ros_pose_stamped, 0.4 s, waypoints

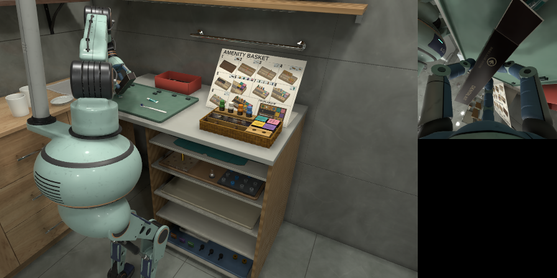R 400 302 915, -23 -63 -74, 95 -30 -5, 38, tips 0 -32 146, 19 15 144, -19 15 145. Base. Camera -613 -718 1390, 77 40 -50, 47 -88 2
pose: {position: {x: 0.4002, y: 0.3023, z: 0.9152}, orientation: {x: 0.747, y: 0.561, z: -0.300, w: 0.195}}
gripper: {position: 0.0380}
thumb: {thumb_x: 0.0000, thumb_y: -0.0325, thumb_z: 0.1463}
index: {index_x: 0.0187, index_y: 0.0152, index_z: 0.1440}
middle: {middle_x: -0.0191, middle_y: 0.0151, middle_z: 0.1445}
base: {forward: 0.0000, left: 0.0000, turn_left: 0.000}

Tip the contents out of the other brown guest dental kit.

pose: {position: {x: 0.3960, y: 0.3005, z: 0.9165}, orientation: {x: 0.748, y: 0.560, z: -0.298, w: 0.194}}
gripper: {position: 0.0235}
thumb: {thumb_x: 0.0000, thumb_y: -0.0216, thumb_z: 0.1431}
index: {index_x: 0.0157, index_y: 0.0087, index_z: 0.1420}
middle: {middle_x: -0.0169, middle_y: 0.0080, middle_z: 0.1426}
